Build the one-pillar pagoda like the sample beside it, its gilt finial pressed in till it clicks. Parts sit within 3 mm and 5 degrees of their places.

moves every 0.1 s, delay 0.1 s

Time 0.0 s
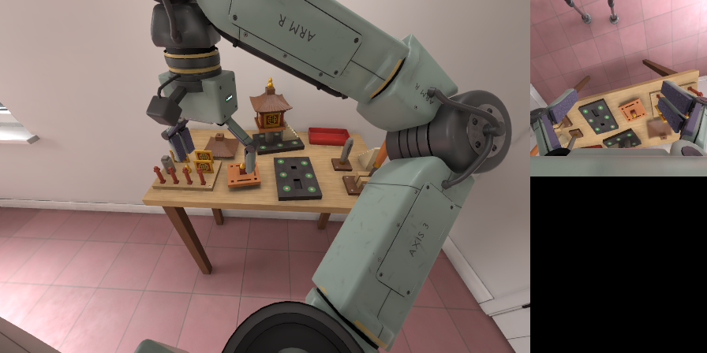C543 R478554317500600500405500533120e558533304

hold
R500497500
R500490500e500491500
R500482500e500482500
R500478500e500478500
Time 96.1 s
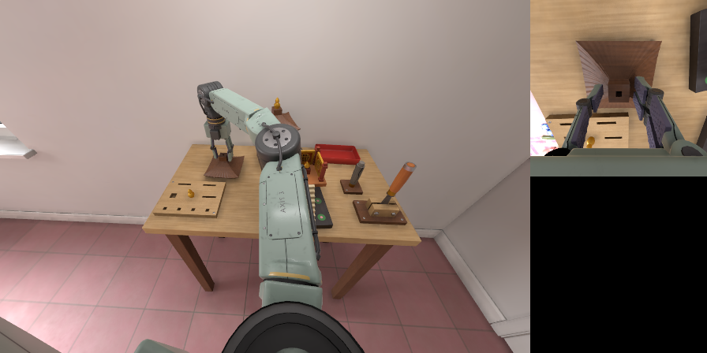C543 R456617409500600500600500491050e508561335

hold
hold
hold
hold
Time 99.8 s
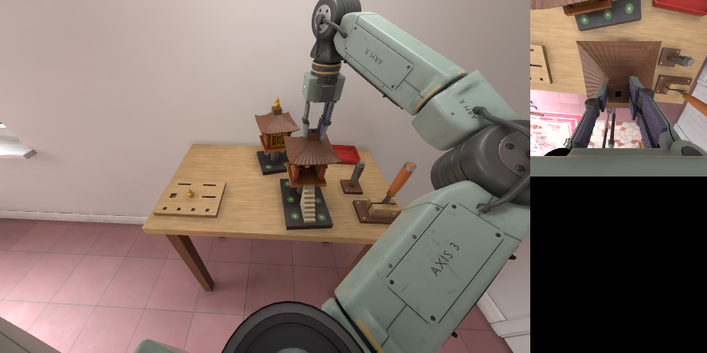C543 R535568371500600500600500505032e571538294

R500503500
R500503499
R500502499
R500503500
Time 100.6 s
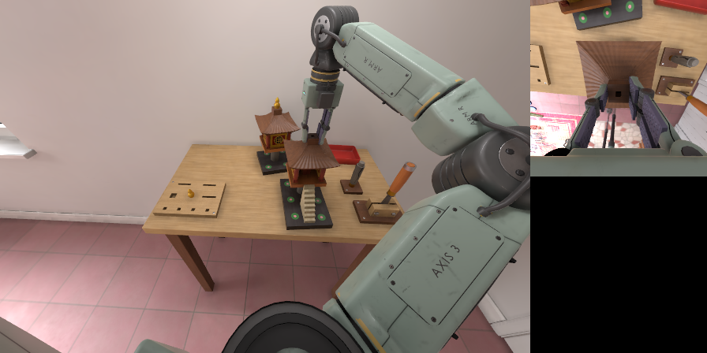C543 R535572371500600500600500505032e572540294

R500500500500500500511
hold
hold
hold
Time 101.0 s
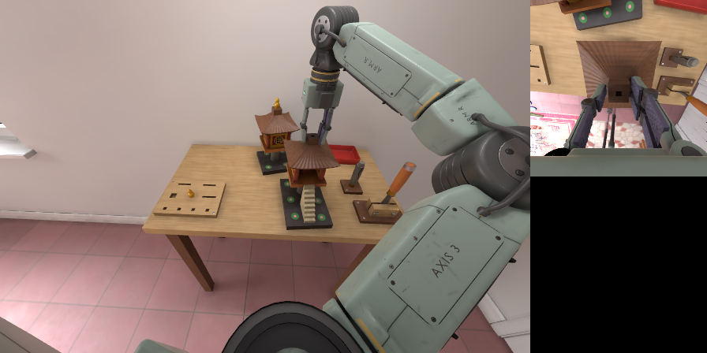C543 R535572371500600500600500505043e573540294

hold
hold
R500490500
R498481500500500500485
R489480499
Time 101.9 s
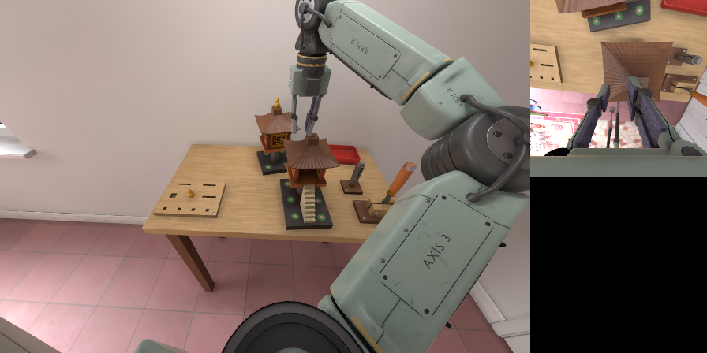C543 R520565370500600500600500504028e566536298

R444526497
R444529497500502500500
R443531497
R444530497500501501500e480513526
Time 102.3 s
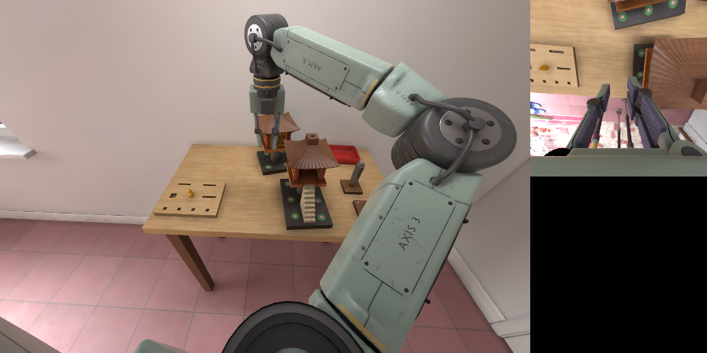C543 R495578368501600500600499502028e558537307

R445530497500502501500e478523531
R445531497e474520529
R443532497500502501500e469513526
R444531497e466510523
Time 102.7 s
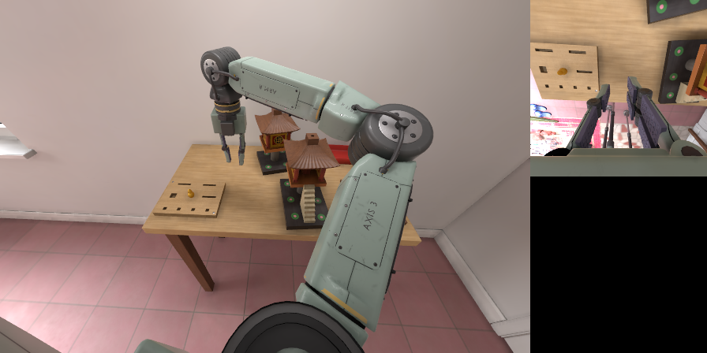C543 R471592367500600500600500499028e546544320

R445530497501501500500e464511522
R444531498501502500500e461511520
R446531497e460512518
R453528497500501501500
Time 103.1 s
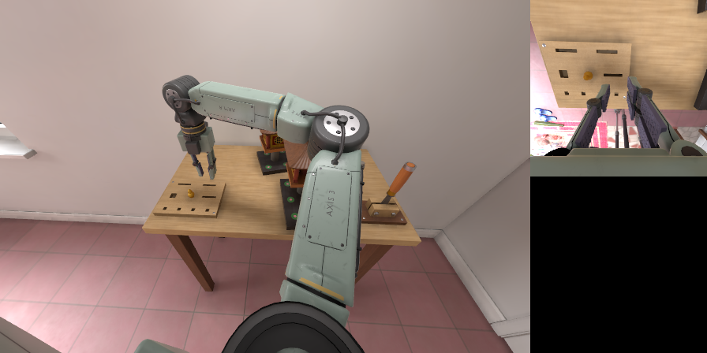C543 R446605365501600500600499497028e529549329

R460524498500501501500
R471519500501501501500
R481513500501501501500
R491507500
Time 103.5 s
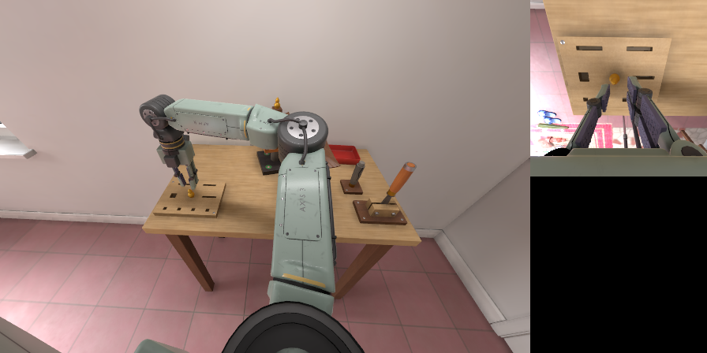C543 R433614365500600500600500495028e517554333

hold
R500500500
hold
R500501500
R500508500
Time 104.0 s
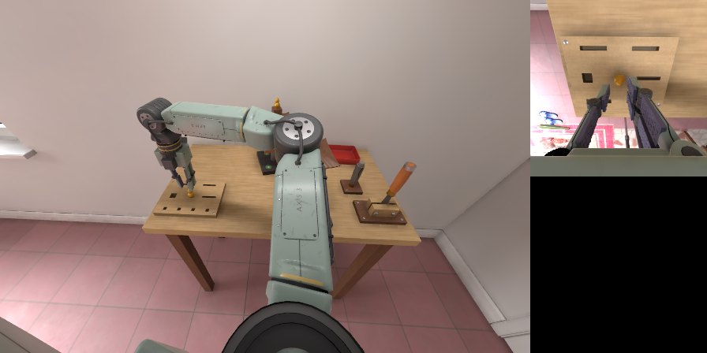C543 R432615365500600500600500495028e517554333

R501517500
R501520500
R500518500
R500510500
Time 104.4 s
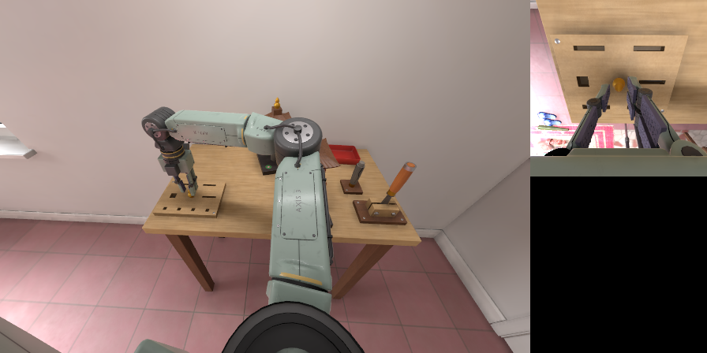C543 R432621365500600500600500495028e517557333

R500504500
hold
R500500500500500500479
hold
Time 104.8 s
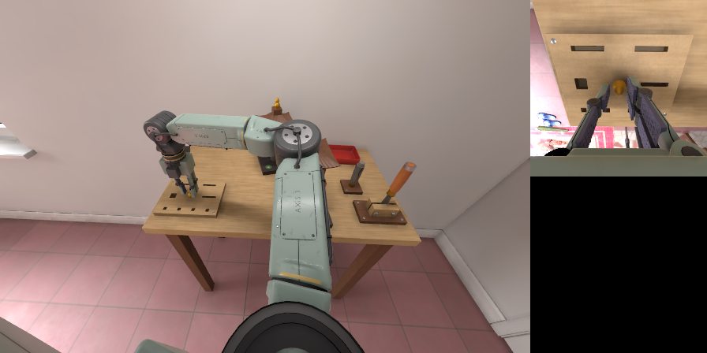C543 R432623365500600500600500495028e517558334

hold
hold
hold
hold
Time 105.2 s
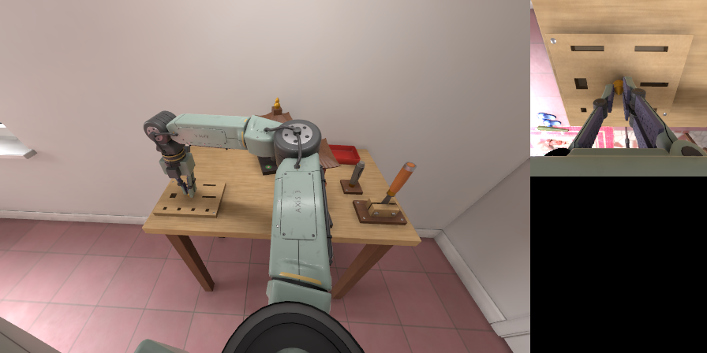C543 R432623365500600500600500495014e517558334

hold
hold
R500490500
R502480500
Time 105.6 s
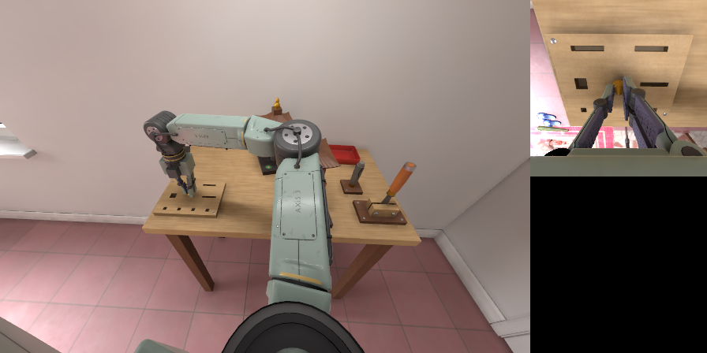C543 R432623365500600500600500495014e517558334

R510472501
R520466502
R534464502499499500500
R544465502499498500500
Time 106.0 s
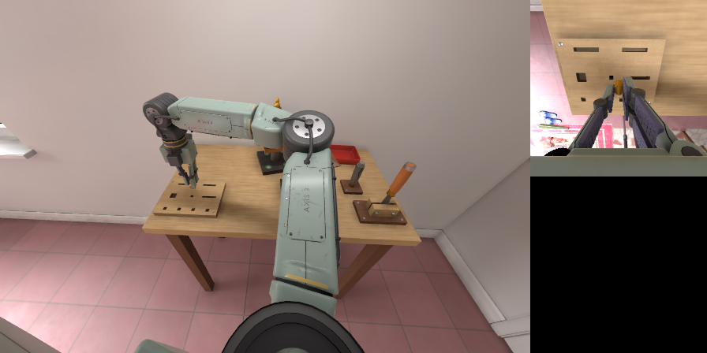C543 R438609365499600501600501495013e521552332

R549467502
R551467503500498499500
R552468503
R553468503
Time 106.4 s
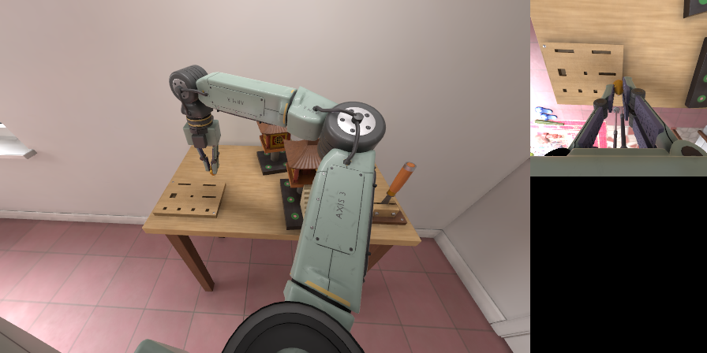C543 R463593366499600501600501498013e542544322

R553469503499498500500
R553469503e529494479
R553468503500498499500e526496480
R552469503e521494481
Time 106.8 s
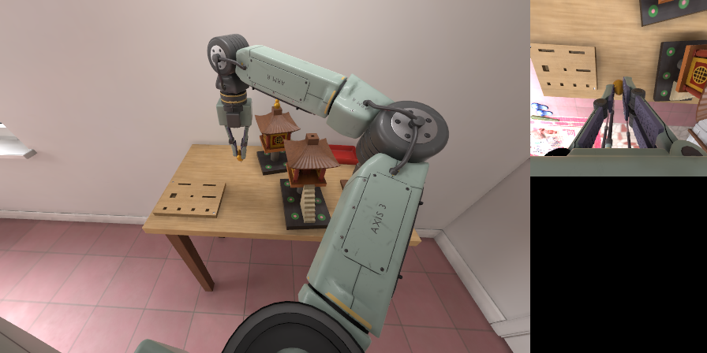C543 R483581368499600500600501500013e552541314

R553468503500499499500e519492480
R552469503499498500500e516492480
R552469503e513492482
R552470503500499499500
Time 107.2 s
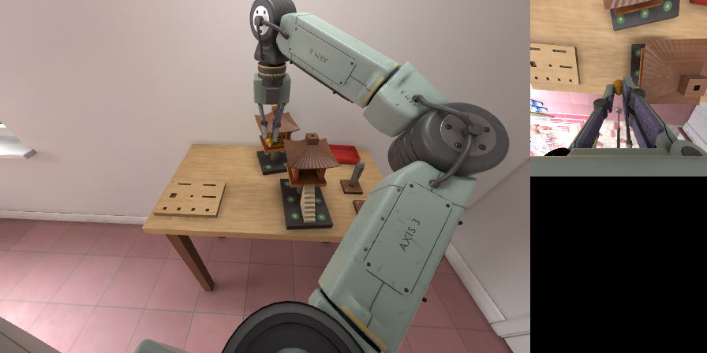C543 R507566369499600500600501503013e561538306

R550473503500499499500
R546477503500498499500
R539485503
R529495502
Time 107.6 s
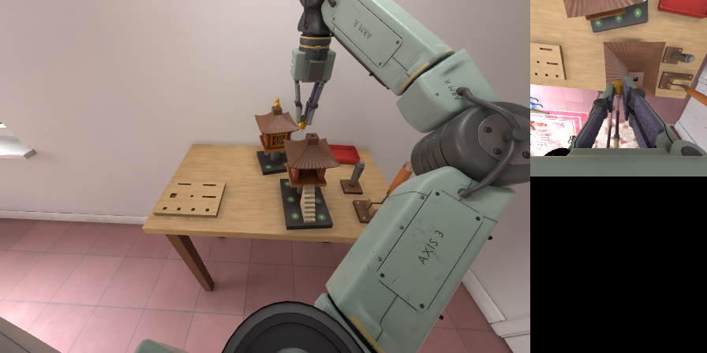C543 R530555370499600500600501505014e566535298

R518506501
R509513501
R503510501
R500504500
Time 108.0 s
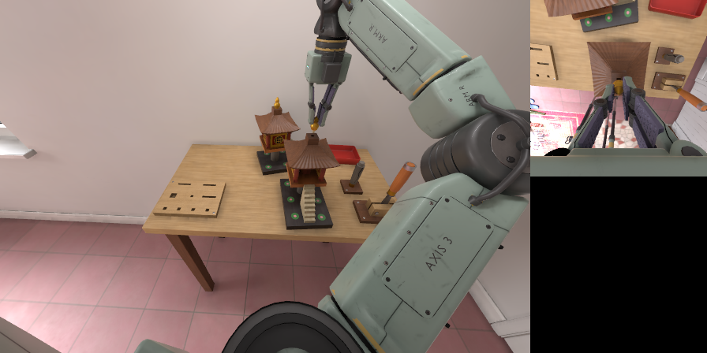C543 R535558370500600500600500505014e568537297

hold
hold
R500502500
R500503500500499500500
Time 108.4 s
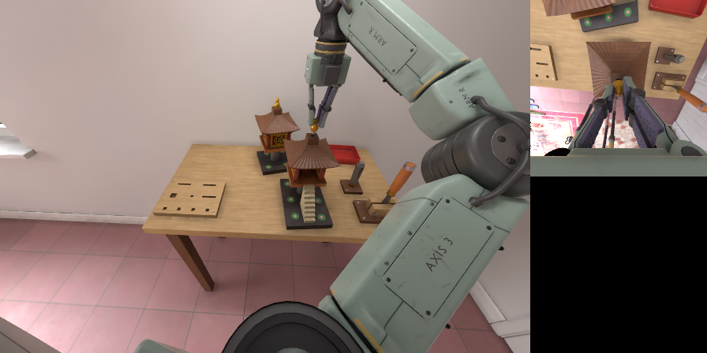C543 R535558370500600500600500505014e569537297

R500504501
R500504501
R499504500
R500504500
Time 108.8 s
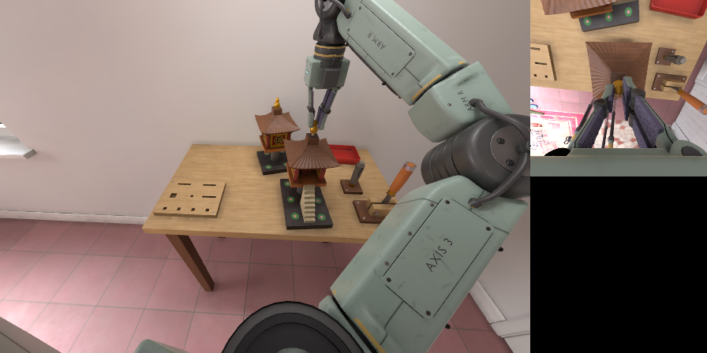C543 R535560370500600500600500506014e569538297

R500505500
R500505500
R500503500
hold
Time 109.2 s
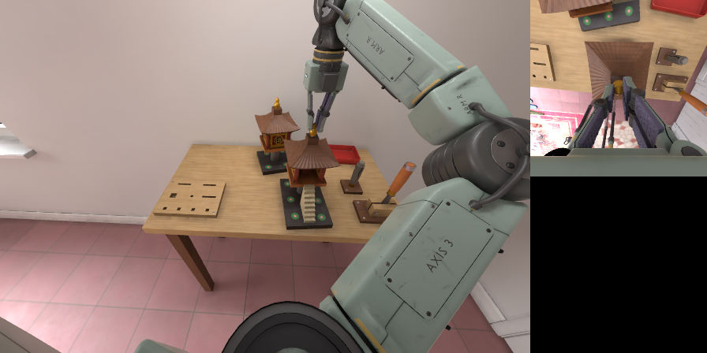C543 R535562370500600500600500506013e570539296

hold
R500501500
R500502500
R500504500
R501505500
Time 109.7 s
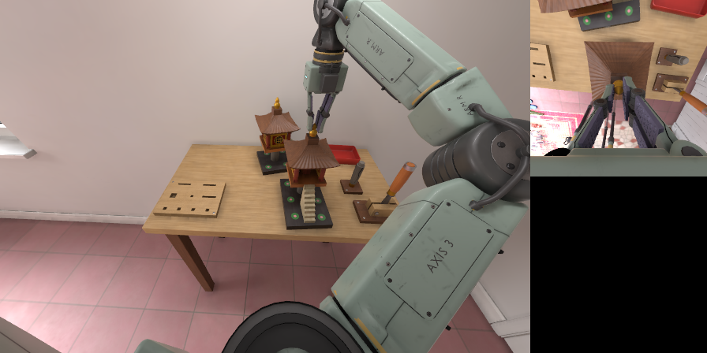C543 R535562371500600500600500506013e570539296

R501507500
R501510500
R500511501
R501512501
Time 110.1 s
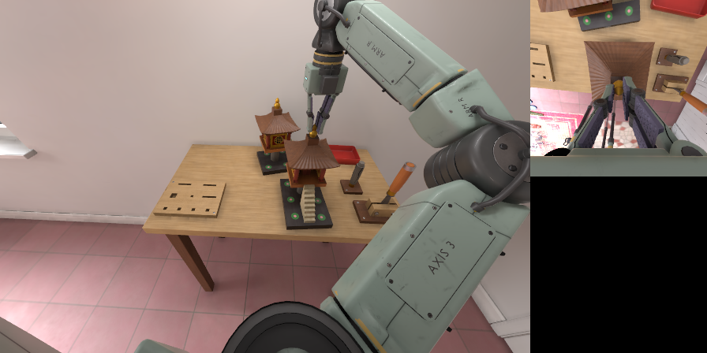C543 R535563370500600501600500506013e571540296

R501512501
R501513501
hold
hold
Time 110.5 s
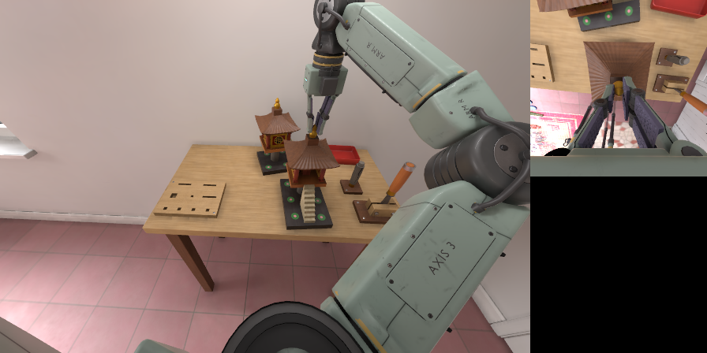C543 R535563371500600501600500506013e571540296

R500508502
R500503501
R500500501
R501497500
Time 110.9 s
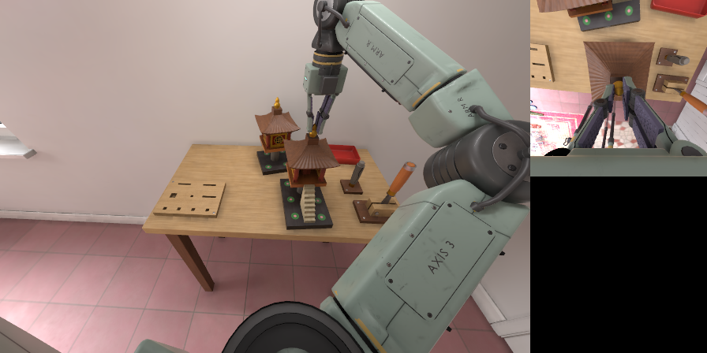C543 R535563370500600500600500506013e570539296

R500496500
hold
hold
hold
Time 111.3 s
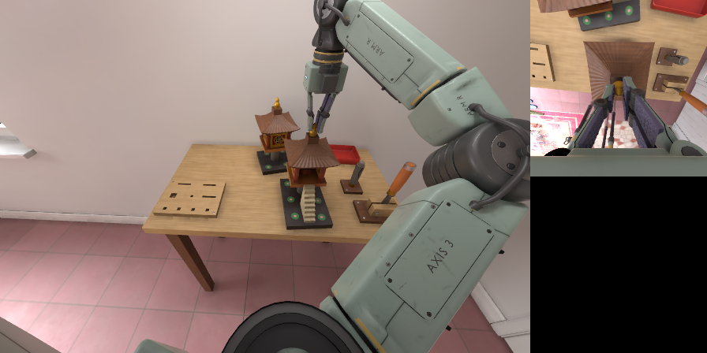C543 R535562370500600500600500506013e570539296

hold
hold
hold
R500501500
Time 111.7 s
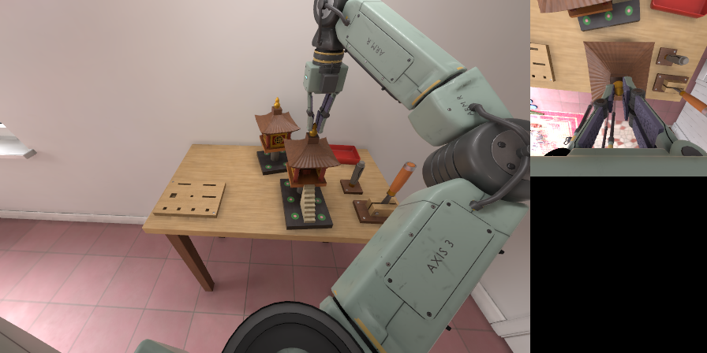C543 R535562370500600500600500506013e570539296

R500502500
hold
R500499500500500500514
hold
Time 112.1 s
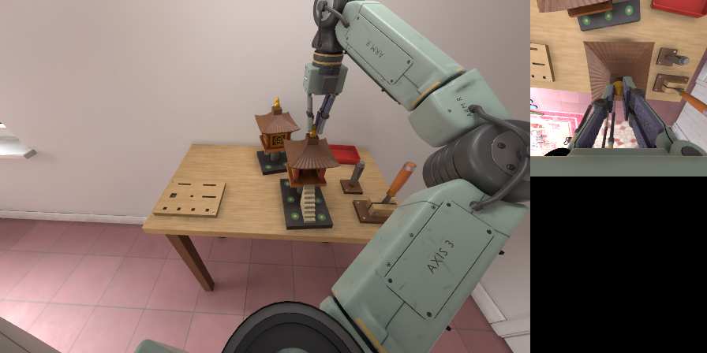C543 R535563370500600500600500506013e570539296

hold
hold
hold
hold
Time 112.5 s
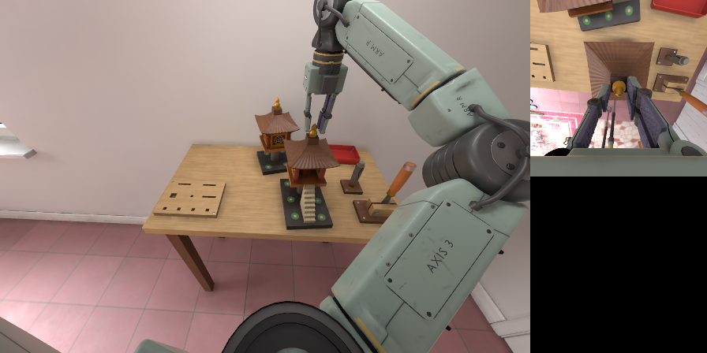C543 R535563371500600500600500506027e570539296

hold
hold
hold
hold
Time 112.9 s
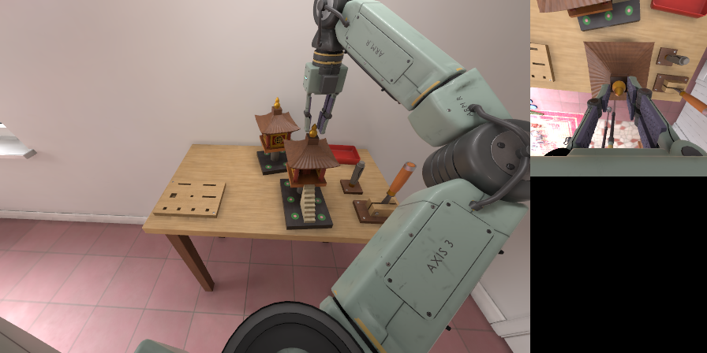C543 R535563371500600500600500506027e570539296

hold
R500492499
R501483499
R502478495
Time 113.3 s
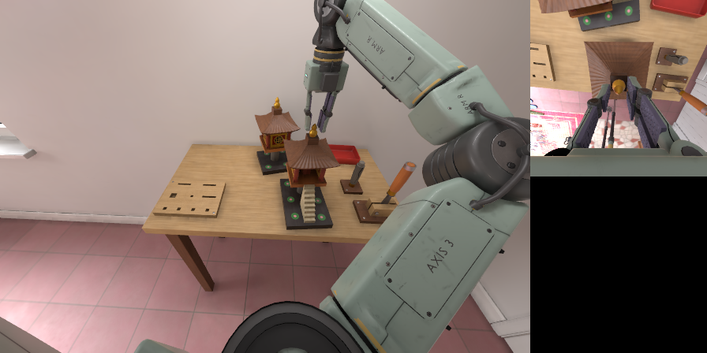C543 R535559370500600500600500506027e569537296

R505480490500500500533
R510487479e508491481
R516493468e517494470
R520498459e524500461
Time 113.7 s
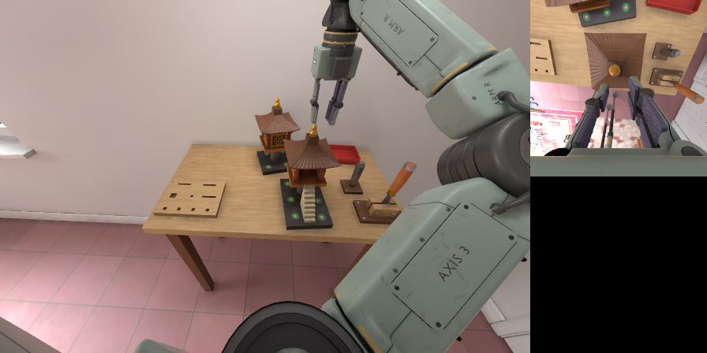C543 R539553362500600500600500506039e572534288

R522502455e525504457
R520504459e521505460
R517505465e516506466
R513505473e511505474
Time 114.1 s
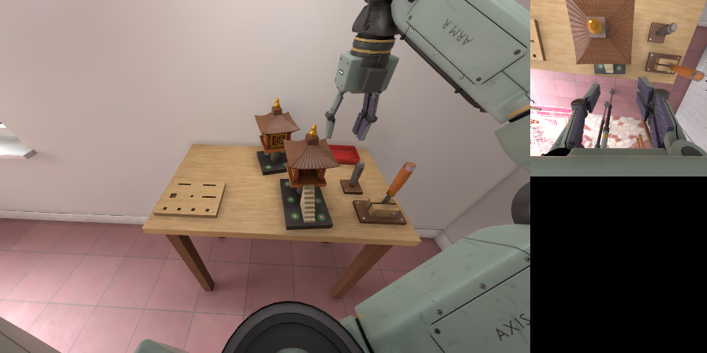C543 R547554346500600501600500506060e580535275

R509504481
R504502491
hold
hold
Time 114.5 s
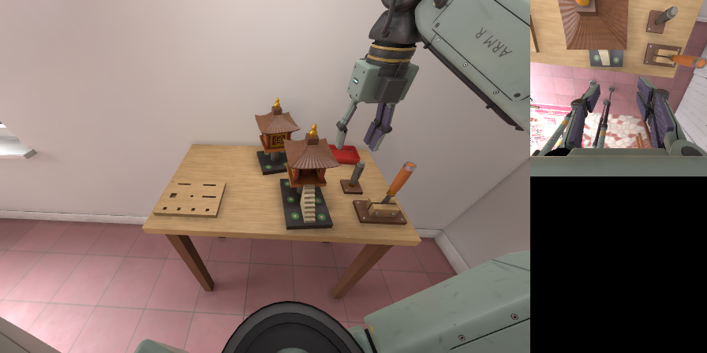C543 R550555339500600500600500506060e583537266

hold
hold
hold
hold
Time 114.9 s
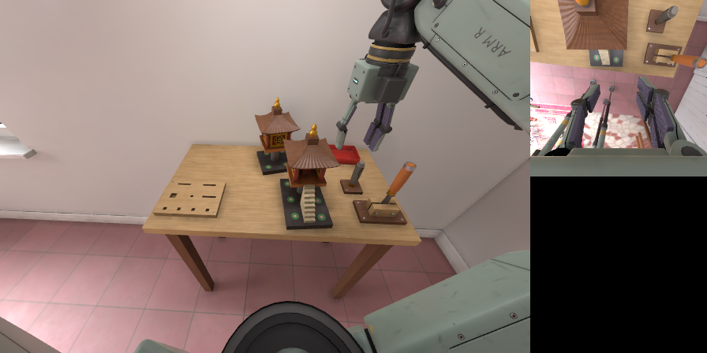C543 R550555339500600500600500506060e583537267

hold
hold
hold
hold
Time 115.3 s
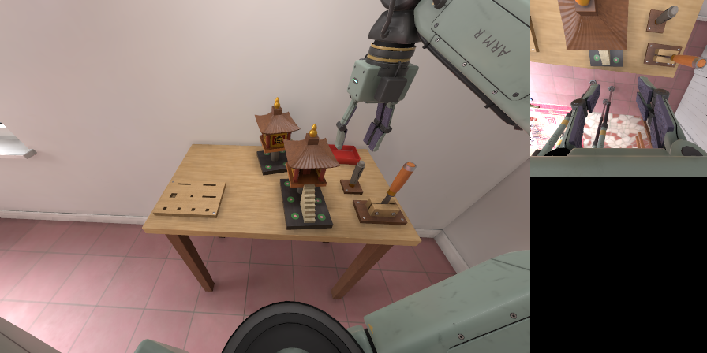C543 R550555339500600500600500506060e583537267

done
